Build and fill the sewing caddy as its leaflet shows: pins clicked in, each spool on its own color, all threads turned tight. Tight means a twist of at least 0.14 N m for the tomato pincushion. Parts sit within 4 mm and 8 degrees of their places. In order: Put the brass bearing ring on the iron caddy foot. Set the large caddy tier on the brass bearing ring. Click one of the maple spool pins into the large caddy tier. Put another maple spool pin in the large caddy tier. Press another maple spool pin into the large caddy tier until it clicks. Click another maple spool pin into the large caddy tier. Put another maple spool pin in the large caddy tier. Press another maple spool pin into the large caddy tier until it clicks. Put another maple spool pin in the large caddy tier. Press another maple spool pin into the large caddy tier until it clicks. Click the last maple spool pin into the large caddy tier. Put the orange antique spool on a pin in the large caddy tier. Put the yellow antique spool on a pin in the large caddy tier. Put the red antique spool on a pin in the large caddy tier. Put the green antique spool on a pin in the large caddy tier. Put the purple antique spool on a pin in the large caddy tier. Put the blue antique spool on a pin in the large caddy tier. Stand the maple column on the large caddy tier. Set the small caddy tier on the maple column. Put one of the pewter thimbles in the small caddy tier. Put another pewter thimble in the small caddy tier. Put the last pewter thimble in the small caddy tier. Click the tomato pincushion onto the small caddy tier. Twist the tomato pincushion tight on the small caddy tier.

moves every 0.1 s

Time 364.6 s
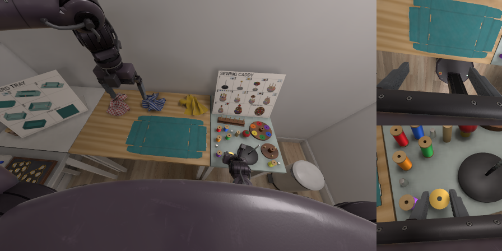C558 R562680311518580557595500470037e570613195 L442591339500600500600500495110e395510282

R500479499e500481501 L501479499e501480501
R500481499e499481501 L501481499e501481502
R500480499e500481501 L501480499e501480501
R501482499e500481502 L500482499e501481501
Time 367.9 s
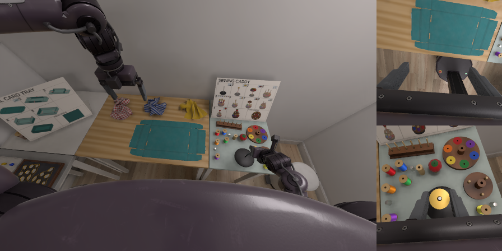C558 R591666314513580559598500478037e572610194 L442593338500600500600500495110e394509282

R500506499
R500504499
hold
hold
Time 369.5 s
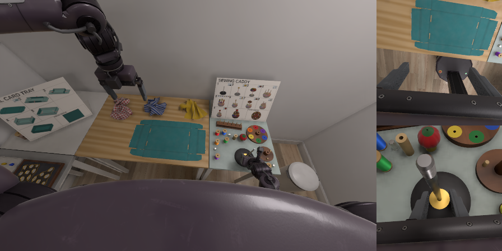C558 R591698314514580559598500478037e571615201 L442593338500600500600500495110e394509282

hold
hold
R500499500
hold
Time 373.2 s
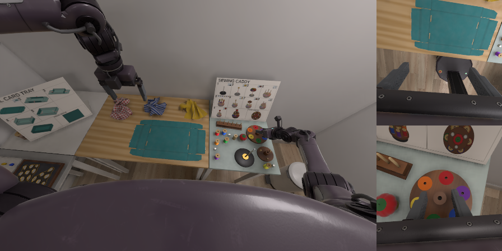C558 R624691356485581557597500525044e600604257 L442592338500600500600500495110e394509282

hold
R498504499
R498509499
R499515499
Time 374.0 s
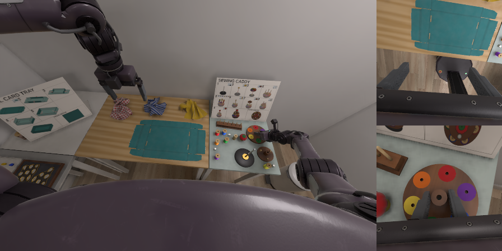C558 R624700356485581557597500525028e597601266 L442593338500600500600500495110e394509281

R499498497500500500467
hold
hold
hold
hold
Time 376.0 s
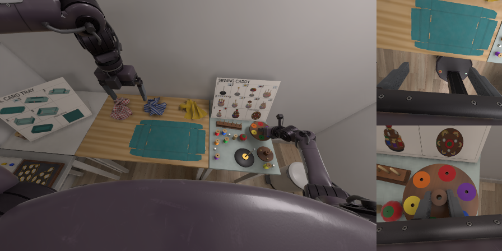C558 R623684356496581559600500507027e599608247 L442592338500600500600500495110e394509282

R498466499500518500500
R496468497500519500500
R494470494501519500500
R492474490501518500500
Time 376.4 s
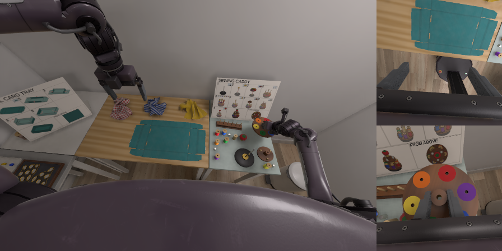C558 R622670354513581557598500478027e595612238 L442593338500600500600500495110e394509282

R491477487500518500500
R488481484500518500500
R486484482500518500500
R486488481500518500500
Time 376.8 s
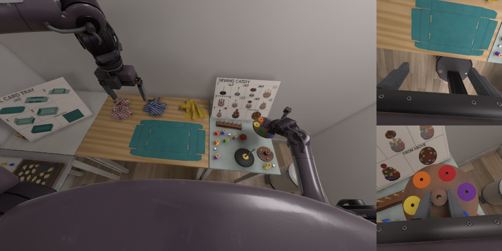C558 R617662348528581552588500452027e591615231 L442592338500600500600500495110e394509282

R486491480500518500500
R485494479500518500500
R484495478500518500500
R484495477500519500500
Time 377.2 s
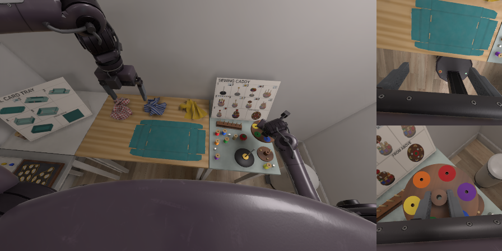C558 R611659339541581542571500429027e592613225 L442593338500600500600500495110e394509282

R485495477500519499500
R484496477500518499500
R483495476500518500500
R482494475500518501500
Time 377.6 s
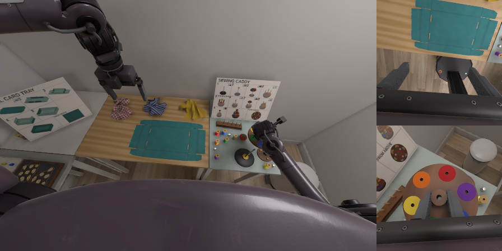C558 R603657329552581528548500412027e601607227 L442593338500600500600500495110e394509282

R481494473500518500500
R480497471500518500500
R480499470500517500500
R483502476500512500500
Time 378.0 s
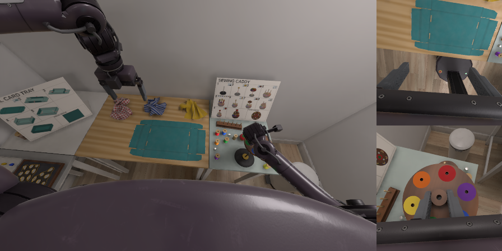C558 R595656316557581513522500402027e607603231 L442593338500600500600500495110e394509282

R490505485500506500500
R495505493
R498502497
hold
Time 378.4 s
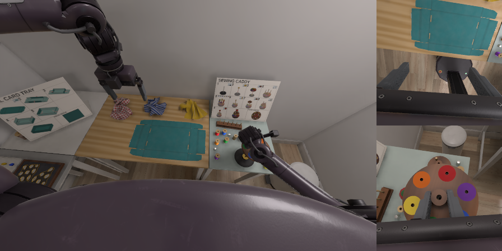C558 R592658312558581510517500401027e608602231 L442592338500600500600500495110e394509282

hold
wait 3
R501500500
hold
R500500500
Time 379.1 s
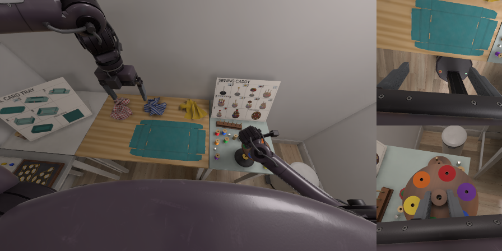C558 R592658313558581510517500401027e608602231 L442593338500600500600500495110e394509282

hold
hold
R500502498
R500504498
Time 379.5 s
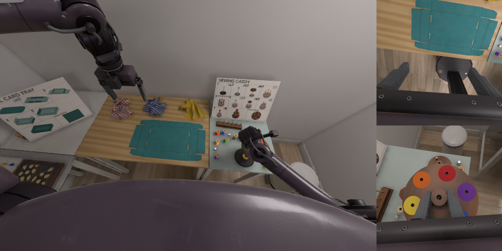C558 R592659313558581510517500401027e607602231 L442593338500600500600500495110e394509282

R500505498
R500506499
R500506499
R500506499
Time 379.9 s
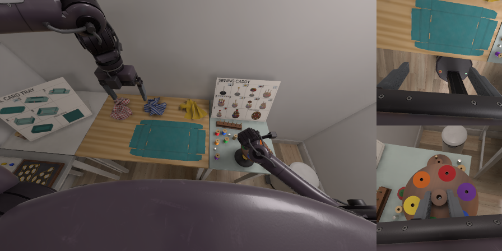C558 R592662313558581510517500401027e607602231 L442593338500600500600500495110e394509282

R500506499
R500506499
R499503499
hold
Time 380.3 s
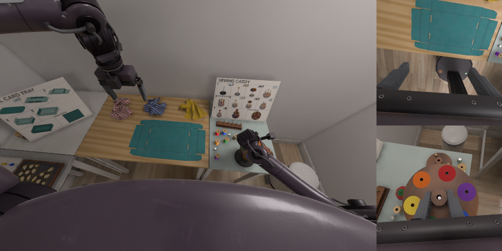C558 R592664313558581510517500401027e607603232 L442593338500600500600500495110e394509282

hold
R500505499
R500513499
R500520499
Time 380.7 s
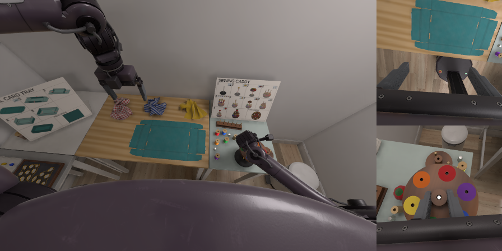C558 R592669313558581510517500401027e606604232 L442593338500600500600500495110e394509282

R499525499
R499529499
R500532499
R500532499
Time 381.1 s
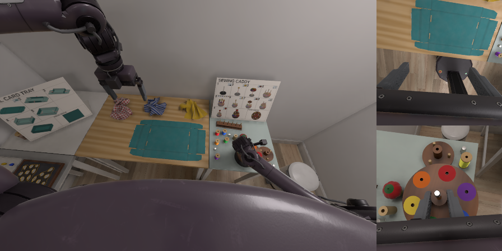C558 R593683313558581510517500401027e603606234 L442593338500600500600500495110e394509282

R499529499500500500500
R499523499
R499517499500500500517
R499511498
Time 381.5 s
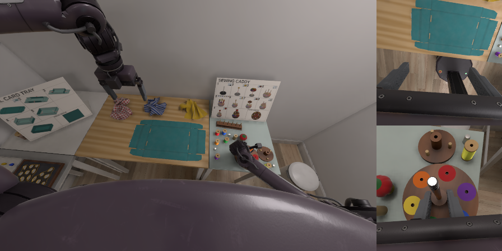C558 R592693313558581510517500401027e599609236 L442593338500600500600500495110e394509282

R500505499
hold
hold
hold
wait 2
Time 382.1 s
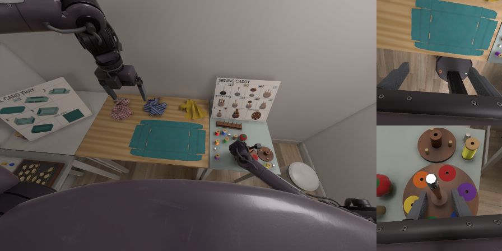C558 R592693313558581510517500401044e598610236 L442593338500600500600500495110e394509282

hold
R498496498
R495493498
R492489498
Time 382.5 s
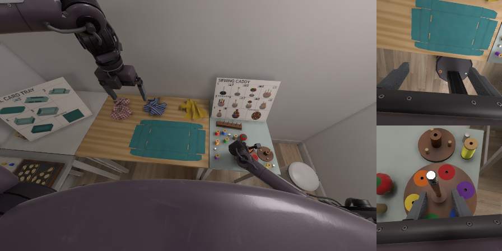C558 R591691312558581510517500401044e599609236 L442593338500600500600500495110e394509282

R490485498500499500473
R484479501500496502500
R479476505500493503500
R479482515499489504500
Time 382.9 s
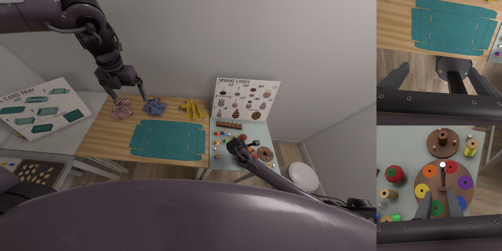C558 R583683314554583514525500403019e601608236 L442593338500600500600500495110e394509282

R482490526498486506500
R489496532497484507500
R497499532497484506500
R503500531497484506500
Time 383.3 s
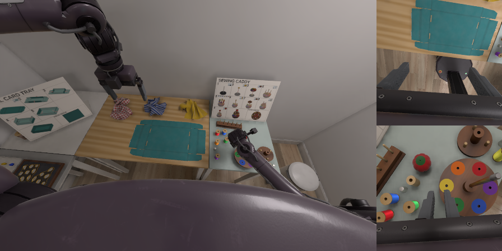C558 R580681328542588522547499412017e594613235 L442593338500600500600500495110e394509282

R507500529497484506500e477512503
R509500528497484506500
R510500528496484506500
R510500528496484505500
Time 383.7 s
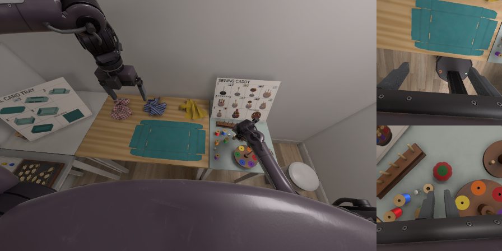C558 R584682342527593525567500426017e583618238 L442593338500600500600500495110e394509282

R510500527495484505500
R511499528495484505500
R511499529495484504500
R512500531495484504500
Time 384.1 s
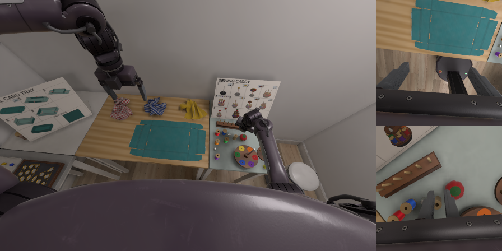C558 R589682355515596522584500445017e577618251 L442593338500600500600500495110e394509282

R513501533494484503500
R512503533494485503500
R512505531495487502500
R509507521498492501500
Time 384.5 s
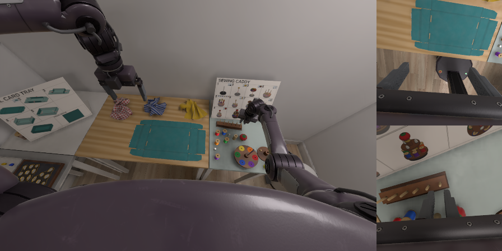C559 R594684369506598517594500465017e578608273 L442593338500600500600500495110e394509281

R505507509
R502504501500500500500
hold
R500499498
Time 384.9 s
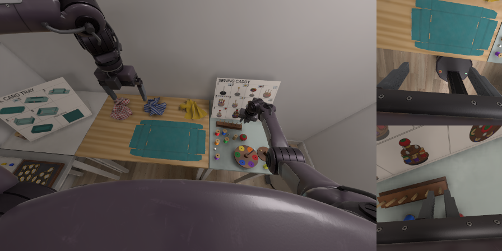C558 R595686371506598517594500465017e578605278 L442593338500600500600500495110e394509281

hold
hold
hold
R500502498
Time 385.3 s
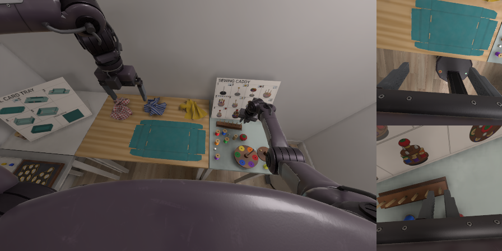C558 R595687371506598517594500465017e578605278 L442593338500600500600500495110e394509281

R500507498
R500511498
R500513498500500500483
R500510498
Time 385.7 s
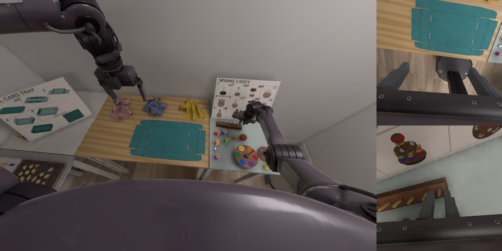C558 R595692370506599516594500465017e578603280 L442593338500600500600500495110e394509281

R499504499
R499501498
hold
hold
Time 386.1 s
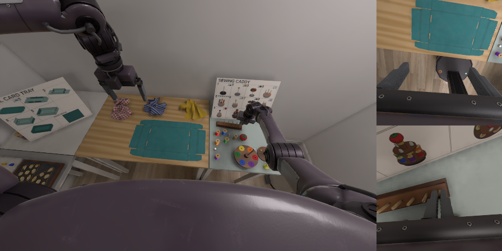C558 R595693371506598517594500465005e578602281 L442593338500600500600500495110e394509281

hold
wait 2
R500496498
R500492498
R500487498
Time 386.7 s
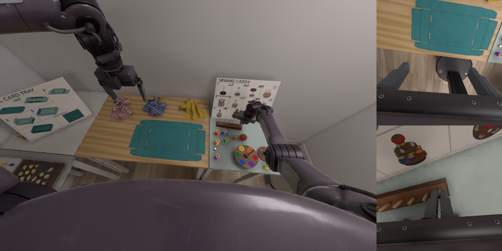C559 R595691371506598516594500465005e578603280 L442593338500600500600500495110e394509281

R499484496
R500481488
R502481476
R504484464
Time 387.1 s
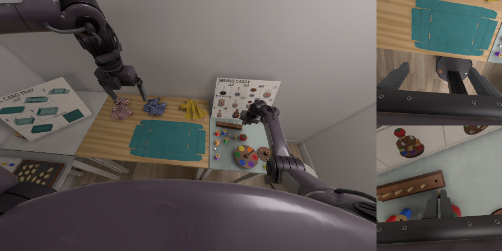C559 R596683364506598517594500465005e579609271 L442593338500600500600500495110e394509281

R505487455e501520462
R505490451
R506491450
R505492450
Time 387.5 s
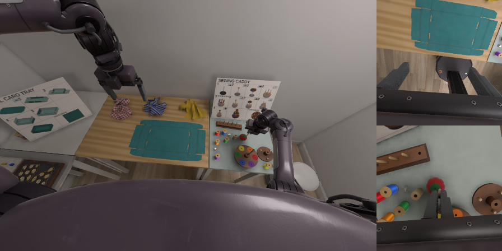C558 R598679343506598517594500465005e577618253 L442592338500600500600500495110e394509282

R504493452
R504497456499501500500
R504501462
R503504474
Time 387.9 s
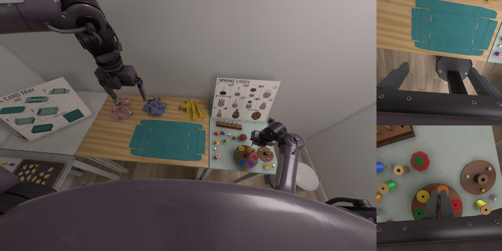C558 R600678325507598516593499464005e570622239 L442593338500600500600500495110e394509282

R501506486
R500505494
hold
hold
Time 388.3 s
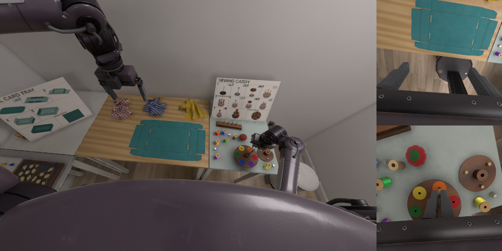C558 R600680323507599516593499465005e570622235 L442593338500600500600500495110e394509282

hold
R500505499
R500510499
R500510498
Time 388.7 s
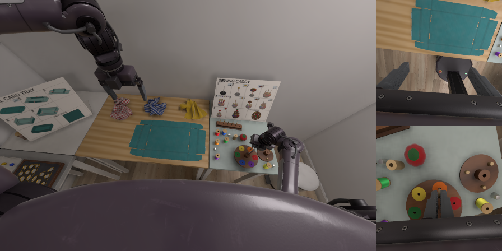C558 R600683323507599516594499465005e572622234 L442593338500600500600500495110e394509282

R500507499
R499506499501500501500
R499507498
R500508497
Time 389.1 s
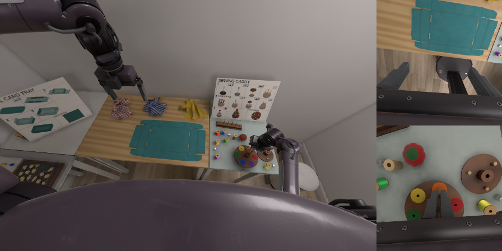C558 R600685323506598517593500465005e574621233 L442593338500600500600500495110e394509282

R500509497
R499509497
R499506498499500500500
hold
